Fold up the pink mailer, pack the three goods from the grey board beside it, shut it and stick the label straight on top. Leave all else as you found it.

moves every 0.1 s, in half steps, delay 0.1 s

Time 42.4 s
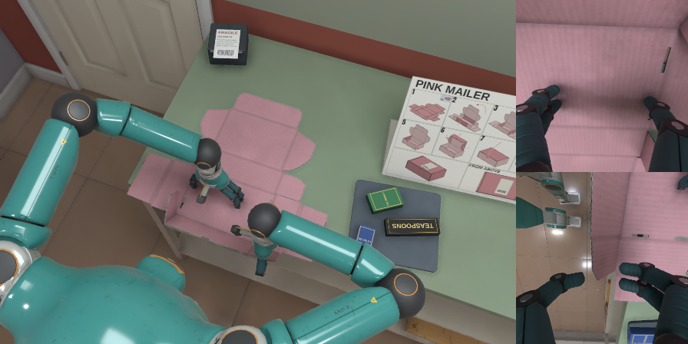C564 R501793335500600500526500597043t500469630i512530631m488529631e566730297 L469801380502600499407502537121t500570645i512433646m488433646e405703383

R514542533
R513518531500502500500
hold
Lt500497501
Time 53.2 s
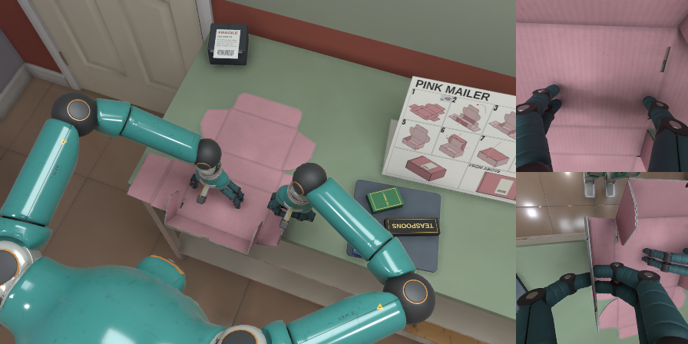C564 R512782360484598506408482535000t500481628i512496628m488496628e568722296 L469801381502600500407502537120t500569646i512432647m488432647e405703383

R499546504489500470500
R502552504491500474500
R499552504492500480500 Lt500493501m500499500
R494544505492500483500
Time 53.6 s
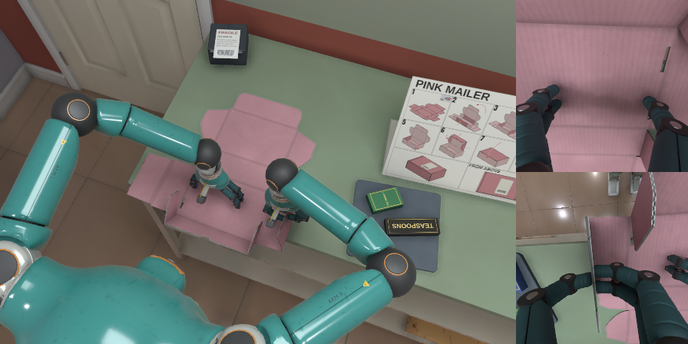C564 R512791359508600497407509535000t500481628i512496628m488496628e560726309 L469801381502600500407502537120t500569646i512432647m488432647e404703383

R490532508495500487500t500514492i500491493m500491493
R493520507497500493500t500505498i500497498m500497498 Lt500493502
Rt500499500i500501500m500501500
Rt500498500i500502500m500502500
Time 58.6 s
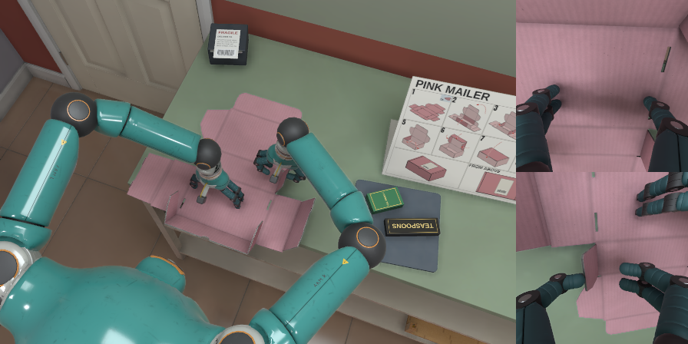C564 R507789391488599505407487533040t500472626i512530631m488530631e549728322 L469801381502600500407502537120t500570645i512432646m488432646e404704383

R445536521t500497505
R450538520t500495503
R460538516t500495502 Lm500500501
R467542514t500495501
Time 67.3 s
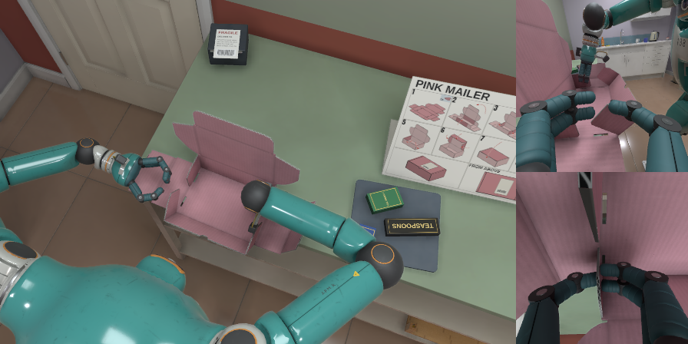C564 R502797371510595531406499533000t500489629i512504630m488505630e558730311 L438778377592509462461514409016t500517630i512484630m488484630e326748359

hold
hold
L510508482e498514492
L521516466e501530484
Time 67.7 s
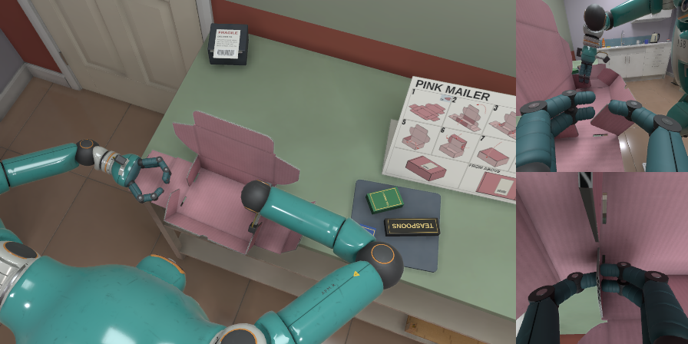C564 R502797371510595531406499533000t500489629i512504630m488505630e558730311 L438779377592509462461514409016t500517630i512484630m488484630e326749358

L539522464e515546486
L553520476e529554493
L544516503e534548499
L526512532m500502499e533534505
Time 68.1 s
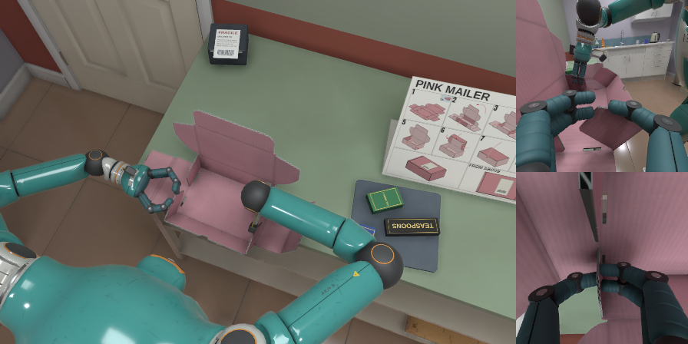C564 R502797371510595531406500533000t500489629i512504630m488505630e558730311 L446782370592508462461514409015t500516629i512484630m488483631e329757356

L517506546t500501500m500501500e533526508
L517506546t500501500e535526509
Ri500488489 L518508544502500501500e536526508
L516512540e537528506
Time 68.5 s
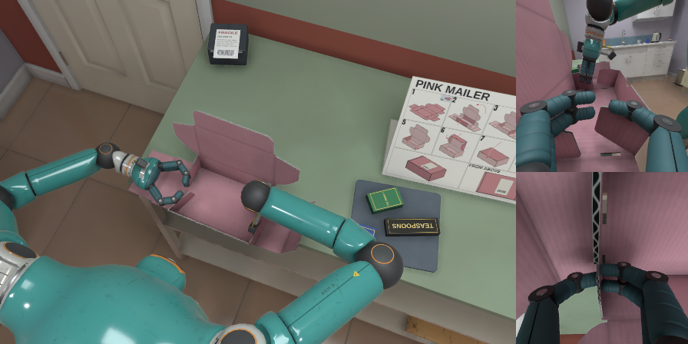C564 R502797371510595531406500533000t500489629i512504630m488505630e558730311 L450783378592508462461514409016t500517629i512484630m488484631e337764357

R503510499 L511518527e529524500
L507520514e519520496
L500524510
L499526509m500496501
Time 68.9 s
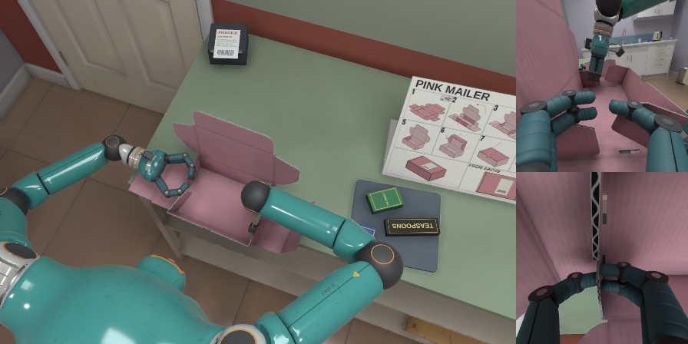C564 R502797371510595531406500533000t500489629i512504630m488505630e558730311 L453784384592508462461515409015t500517629i512484630m488487630e343769358

L499524509
Lm500493502
Lm500492503
Lm500491503
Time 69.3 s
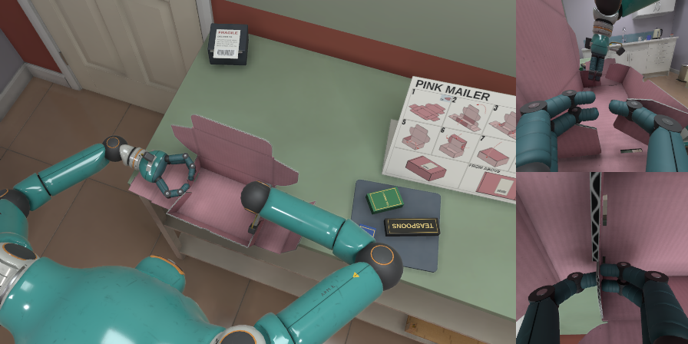C564 R502798370510595531406500533000t500489629i512504630m488505630e558730311 L453785383592509462461517409014t500517629i512484630m488489629e343769358

L498520511m500490504
L494510513m500490504
L488496514m500489504
L487474508
L489454495
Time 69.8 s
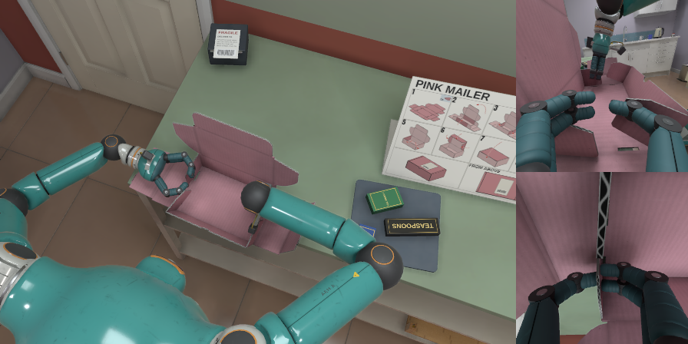C564 R502798370510595531406500533000t500489629i512504630m488504630e558730311 L452785385592510463462516409017t500517629i512484630m488482632e342768358

L488456475m500502499
L489474456m500505498
L488486446m500506498
L489494444e465490476
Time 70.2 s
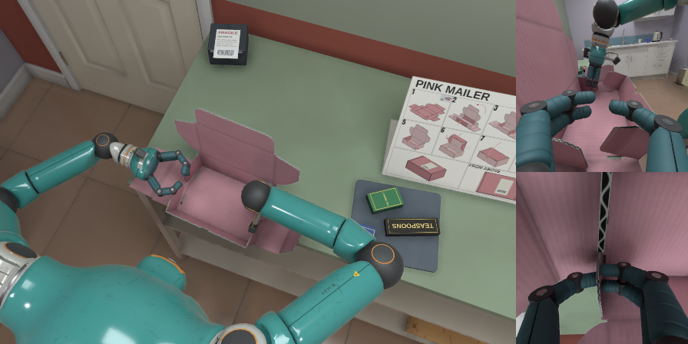C564 R502797371510595531406499534000t500489629i512504630m488504630e558730311 L449777380592509462461514409019t500518629i512484630m488480632e336765356

L490496454
Rt500508497m500495499 L494498467
L498500482
hold
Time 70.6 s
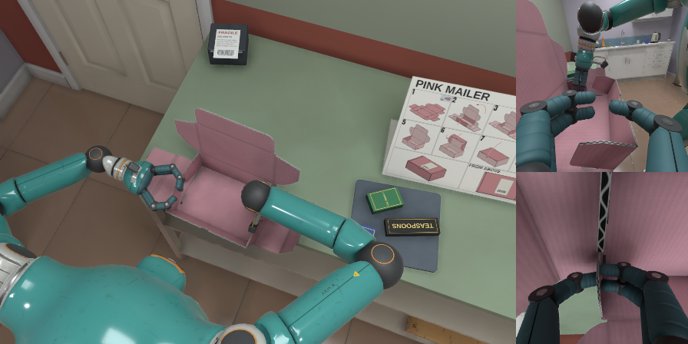C564 R502797371510595531406499534000t500489629i512504630m488504630e558730311 L447775370592509462461514409017t500518629i512484630m488483631e330763352

hold
L503516514
L506530526
L510536531
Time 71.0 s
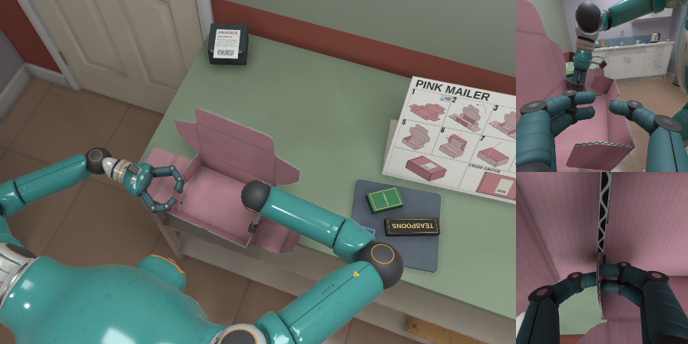C564 R502797371510595531406500534000t500489629i512504630m488504630e558730311 L447776370592509462461514409017t500518629i512484630m488484631e331764352

L512532535
L516520537
L516510540
L516510540
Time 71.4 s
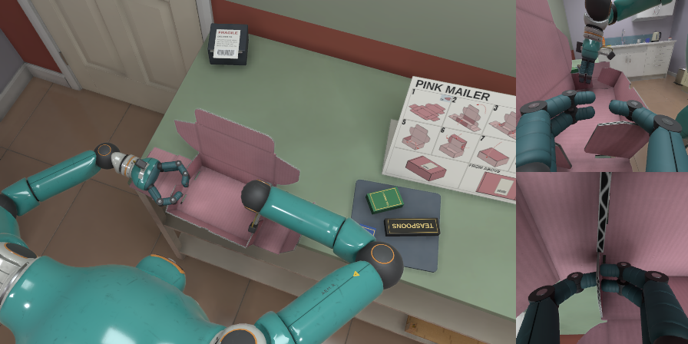C564 R502797371510595531406500534000t500489629i512504630m488504630e558730311 L450783377592508462461514409017t500518630i512484630m488484631e337768354

L514516533t500499500
L508520520
L504524508
L501524503
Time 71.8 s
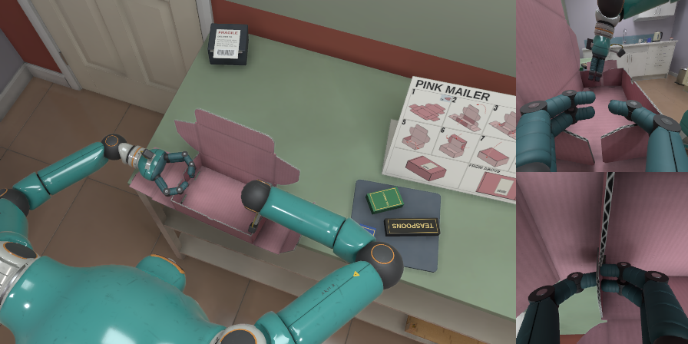C564 R502797371510595531406500534000t500489629i512504630m488504630e558730311 L453784385592508462461514409015t500516629i512484630m488484631e344769358

L499526502
Lt500502500
L498526499
Lt500503501
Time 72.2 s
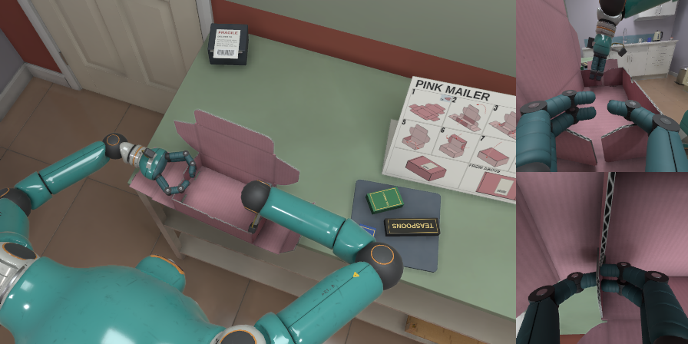C564 R502797370510595531406499534000t500489629i512504630m488504630e558730311 L453784385592509462461513409014t500515629i512484630m488485630e344769358

Lm500498500
Rt500506498i500491492m500496499 Lt500504502
Rt500502500i500497498m500498500 Lm500497501
Rt500499500i500501500m500501500
Rt500498500i500502500m500502500 Lm500496501
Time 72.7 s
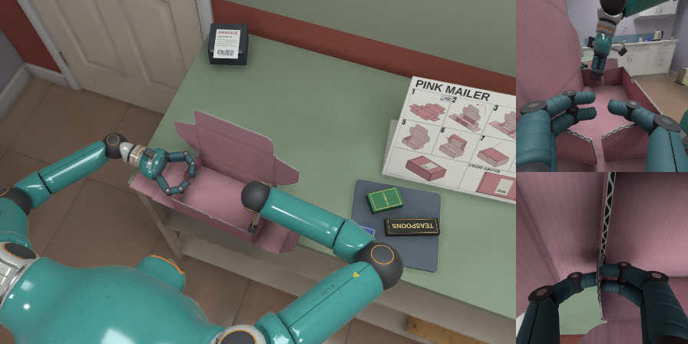C564 R502798370510595531406500534000t500489629i512504630m488504630e558730311 L453785385592510462461513409014t500516629i512484630m488486630e344769358

Rt500497500i500503500m500503501 Lt500504501m500496501
Rt500496500i500504499m500505501
Rt500490501i500511500m500514501 Lm500496501
Rt500493500i500510500m500511500 Lm500497501
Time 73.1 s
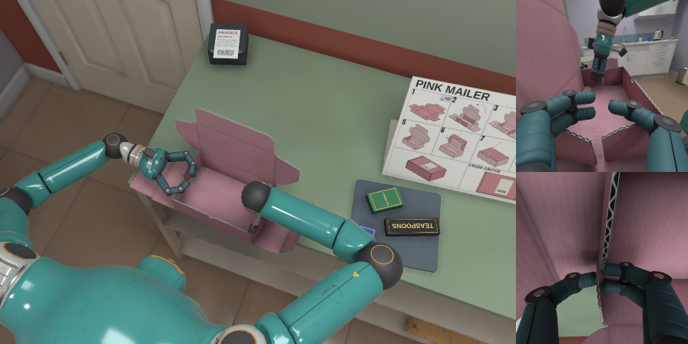C564 R503799370510595529406500534005t500486629i512508630m488507630e558731311 L453784385592510462461513409016t500517629i512484630m488484630e344769358

Rt500498500
Rt500501500 Lm500498501
R501498503499500502500i500502500 Lm500499501
R499480502493500503500 Lt500503501
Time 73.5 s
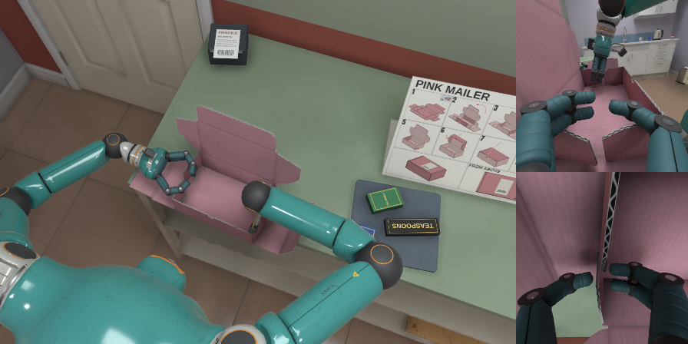C564 R503799370511595529406500534020t500480629i512517630m488518630e558731311 L453784385592510462461514409017t500517629i512484630m488482631e344769358

R500458500488502504500 Lt500503502m500500501
R508434496482502509500
R518422491478502511500e515444488 Lm500501500
R546436478481500514500 Lt500502501m500501500
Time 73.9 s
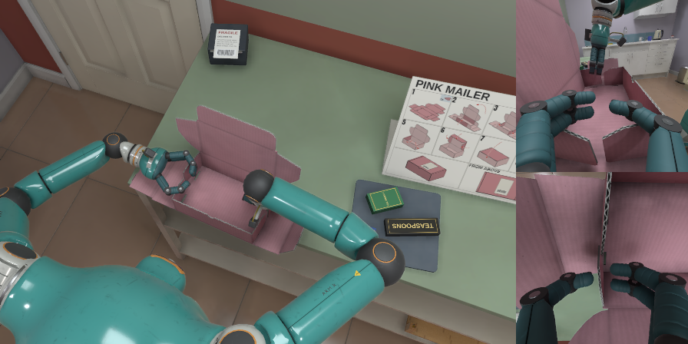C564 R503790369507597521406499535020t500481629i512518630m488518630e559725312 L453784385592510462461514409018t500518630i512484630m488482631e344769358

R571462466485500514500
R585482461490500515500 Lm500501500
R586490462493498514500
R587492460494498513500 Lt500501500
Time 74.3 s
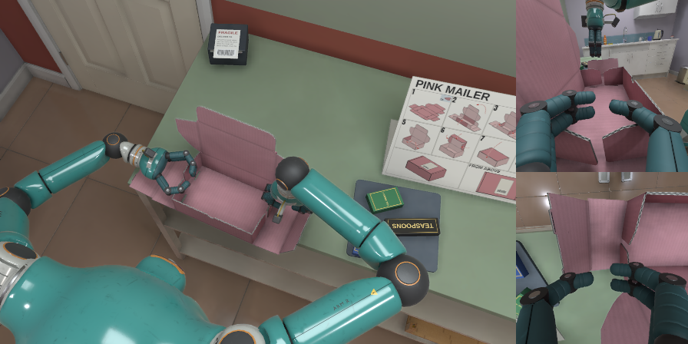C564 R517780362497599510407494535020t500481629i512518630m488518630e567717299 L453784385592510462461514409017t500518630i512484630m488484631e344769358

R584492463495500511500
R569494470494500508500
R548496479495500507500
R526498491 Lm500500499
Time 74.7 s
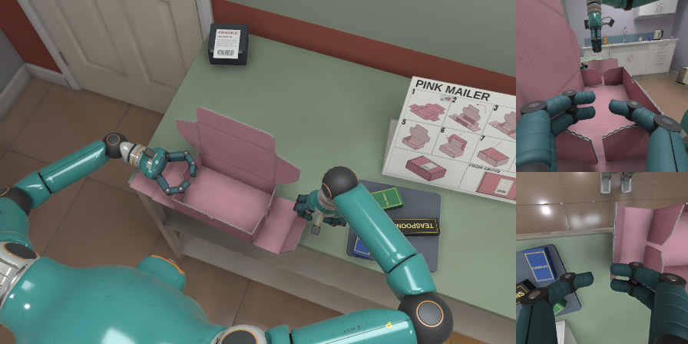C564 R534778354489599506407487535020t500481629i512518630m488518630e572713282 L453784385592510462461514409016t500517630i512484630m488484631e344769358

R507502497499500502500
R501502503
Lm500499500
Ri500500501m500500501
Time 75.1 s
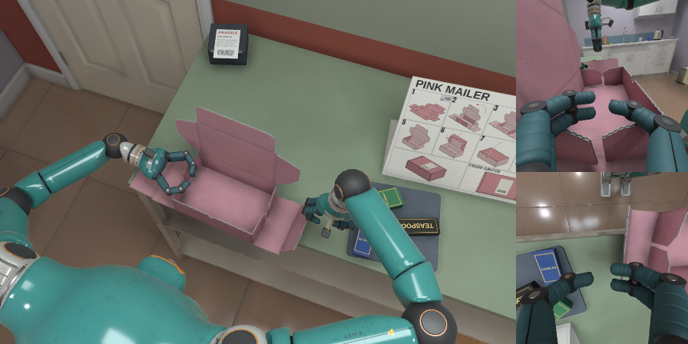C564 R537778352487599505408486535020t500481629i512518630m488518630e572712279 L453784385592510462461514409016t500517630i512484630m488485630e344769358

Rt500494507i500506507m500506507
Rt500477516i500523516m500523516 Lm500499501
Rt500462517i500543516m500542516 Lt500502500
Rt500455509i500547508m500547508
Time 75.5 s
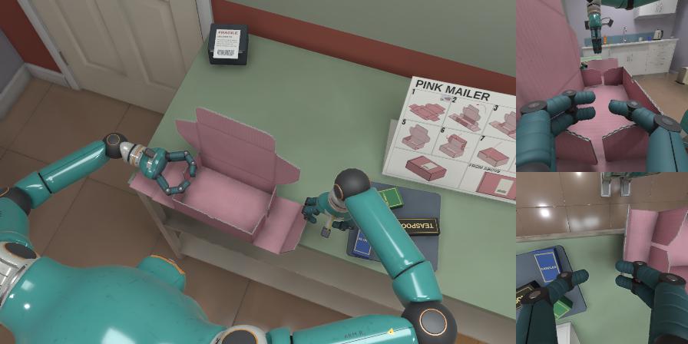C564 R537778353487599505408486535048t500467641i512532643m488532643e572713280 L453784385592510462461514409016t500517630i512484630m488484630e344769358

Rt500467501
Rt500480498i500516498m500517498
Rt500492498
hold
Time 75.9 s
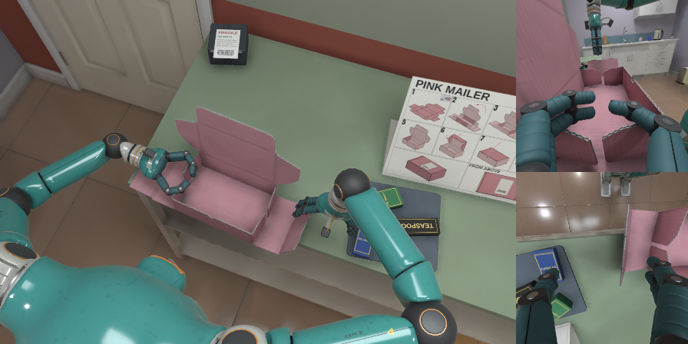C564 R537778353487599505408486535126t500425646i512573647m488574647e572713280 L453784385592510462461514409016t500517629i512484630m488484631e344769358

Rt500504500i500496500m500496500 Lt500502501
R500502500t500512500i500488500m500488500
R501504496m500489500
R502506494501502503500t500509499i500490499m500490499
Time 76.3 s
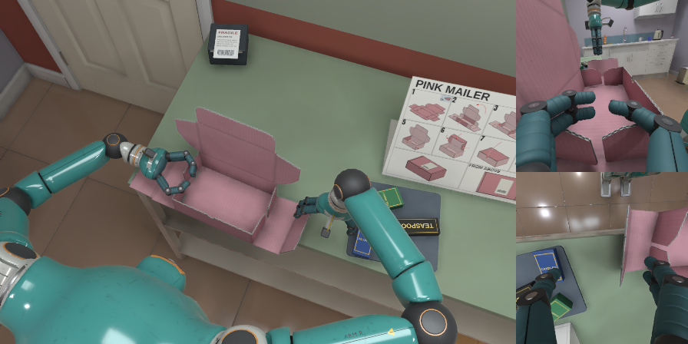C564 R537778352487599505408486535115t500433646i512565647m488566647e572712280 L453784385592510462461514409016t500517629i512484630m488484631e344769358

R501508491502504504500t500507499i500490499m500489499
R501508491502504504500t500506500i500489500m500489500
R501508491501504503500t500506500i500488500m500488500
R501508491499504504500t500506500i500488500m500487500 Lm500499500
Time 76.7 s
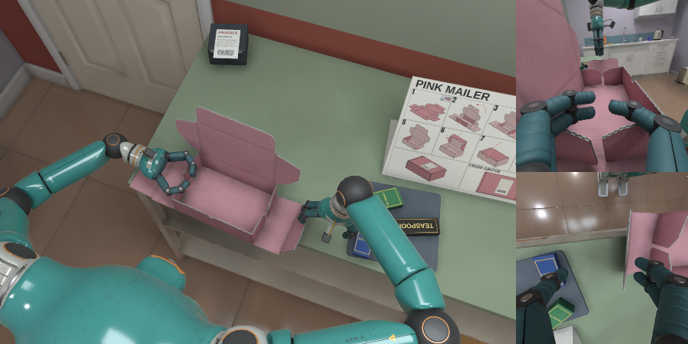C564 R538779350484599507409483538093t500442646i512553647m488553647e573712276 L453784385592510462461514409016t500517629i512484630m488484631e344769358

R501508491501504506500t500507500i500488500m500488500
R504510491502502504500t500508500i500488500m500488500
R506510492502502504500t500509500i500488500m500488500 Lt500502502
R506508495503502507500t500509500i500495500m500495500 Lm500499501
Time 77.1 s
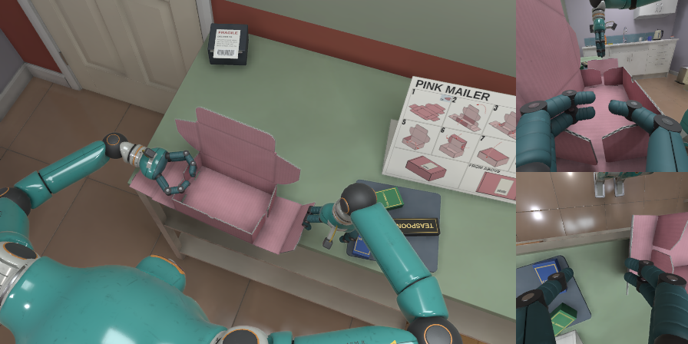C564 R538781347481598509410480539071t500451646i512538647m488538647e573711273 L453784385592510462461514409016t500517629i512484630m488484630e344769358

R509508494503502507500t500509500i500495500m500495500
R512510493503502509500t500509500i500496500m500496500
R513512495503500509500t500507500i500499500m500499500
R514512497503500509500t500508499i500492499m500492499 Lt500502500
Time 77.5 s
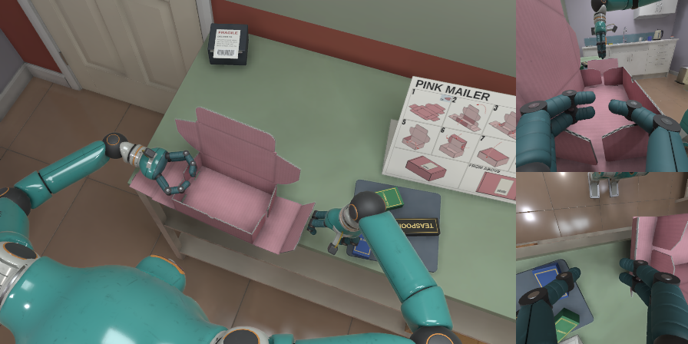C564 R540783346476596511413473540053t500462646i512532647m488532647e573711269 L453784385592510462461514409016t500517630i512484630m488484631e344769358

R511512498505500511500t500503500i500498500m500499500
R508514498505500511500t500506499i500495499m500496499
R506518499505500511500t500502500i500502500m500502500
R501522503505500513500
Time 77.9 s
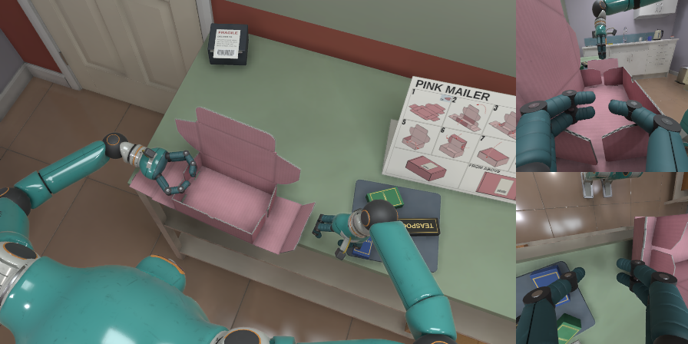C564 R542785345468594514415465539043t500468645i512528646m488528646e574711265 L453784385592510462461514409016t500517630i512484630m488484631e344769358

R495524507505500513500
R491526506505500513500e501508503
R491528506507500514500 Lm500500499
R491528506508500513500
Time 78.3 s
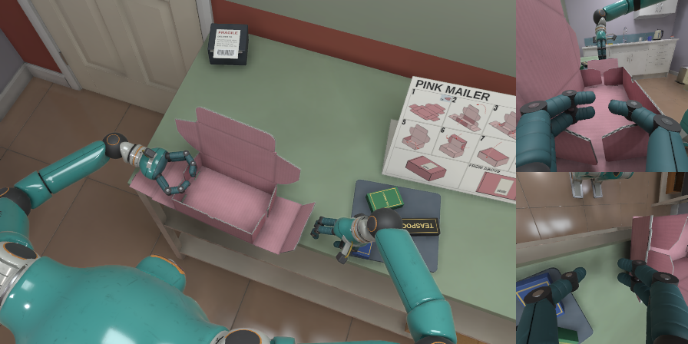C564 R540791345459589518419455537045t500468645i512530646m488530646e574713264 L453784385592510462461514409016t500517630i512484630m488484631e344769358

R490528508507500514500
R492528509507500514500
R487526508507500514500
R470516516509500518500 Lm500499501
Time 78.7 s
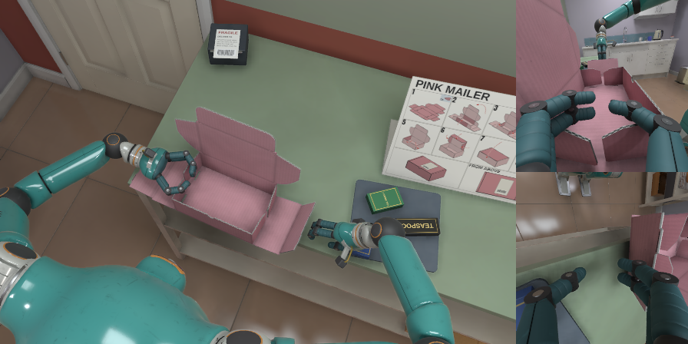C564 R538796347449583523424444534045t500468645i512530646m488530646e574717264 L453784385592510462461514409016t500517630i512484630m488484630e344769358

R453506523512500525500
R454502525513500531500 Lt500503500
R465500520514500533500
R470500516515500535500
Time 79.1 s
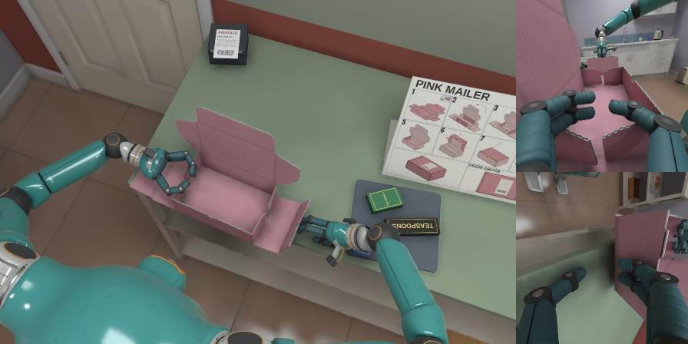C564 R529797351434569530437428529045t500468645i512530646m488530646e574724265 L453784385592510462461514409016t500517629i512484630m488484630e344769358

R470500516516500533500
R462500520515500532500e489568495 Lt500502501
R453496523512500528500m500501501e483578496
R450484524507500514500e487554498 Lm500500501
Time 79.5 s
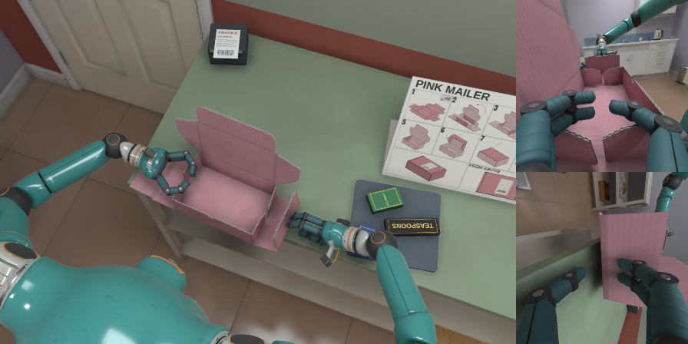C564 R521796355420547537457412520045t500468645i512530646m488530646e572736265 L453784385592510462461514409016t500518629i512484630m488484630e344769358

R451468522e495518507
R449464526498500496500e501492520
R448472527494500491500e505478532
R446482526489500480500
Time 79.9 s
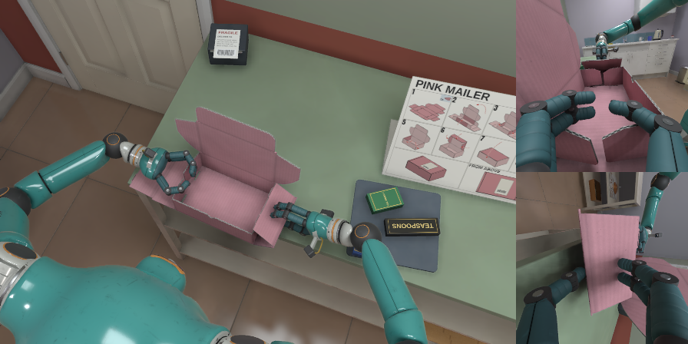C564 R508788360419546537458411519045t500468645i512530646m488531647e571740268 L454784385592510462461514409016t500517629i512484630m488484631e344769358

R449492526486500471500
R459496521485500468500
R473504515484500467500m500499500 Lm500499500
R482508512484502467500t500498501 Lt500502502
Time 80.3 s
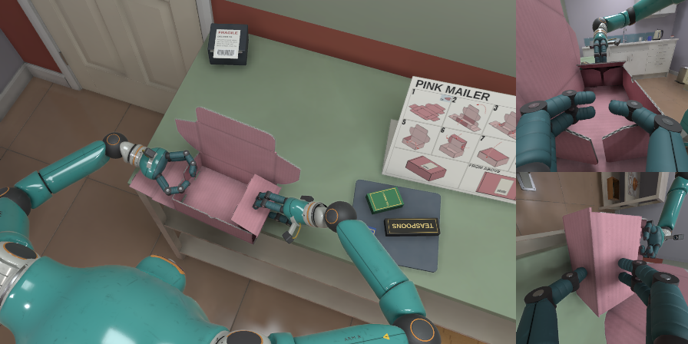C564 R500787364430564532442423526044t500470645i512531646m488532647e572733277 L453784385592510462461514409016t500517629i512484630m488484631e344769358

R486508510484502467500m500498499
R490508508483500464500
R493510507483500464500
R493516507482502466500e478480560 Lm500500499
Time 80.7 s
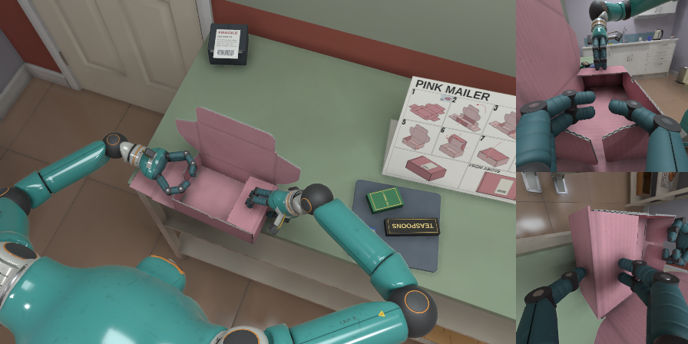C564 R498788365452585523423447535046t500468646i512531646m488531646e569725292 L453784385592510462461514409016t500517630i512484630m488484631e344769358

R494524505482502466500i500499501
R494534505480500462500 Lt500502500
R492544504478500461500i500499502m500499502
R494526505481500463500
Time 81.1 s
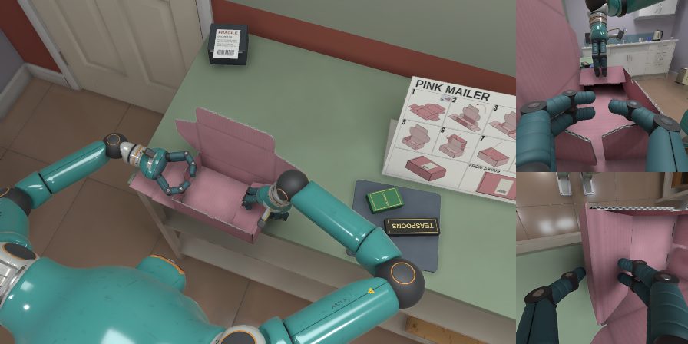C564 R497792365472595513413469539045t500468646i512530646m488529646e565723301 L454784385592510462461513409016t500517630i512484630m488484630e344769358

R498526503482502466500
R506534499484500470500i500502501 Lm500499501
R513538495488500475500t500505500i500500501m500500501
R512532493491500484500i500499500
